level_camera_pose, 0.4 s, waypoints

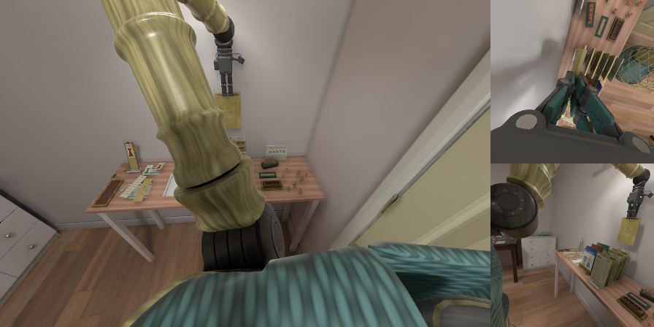R -84 253 811, 0 100 0, 7 0 -100, 5. Head -85 41. Camera 714, 0 66 75, 100 0 0
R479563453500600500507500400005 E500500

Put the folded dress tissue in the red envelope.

R465559438501600495506495400000 E501500
